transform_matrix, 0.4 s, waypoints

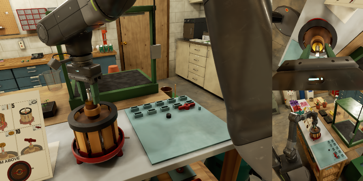R 514 297 230, 0 0 -100, 76 65 0, 49. Base. Camera -14 273 471, 88 -24 -41, -29 -96 -7
matrix: -0.654 0.757 -0.001 0.514 0.757 0.654 -0.001 0.297 0.000 -0.001 -1.000 0.230; gripper: 0.049
base: 0.000 0.000 0.000

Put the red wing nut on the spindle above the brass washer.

matrix: -0.654 0.757 0.000 0.527 0.757 0.654 -0.001 0.281 -0.001 0.000 -1.000 0.238; gripper: 0.050
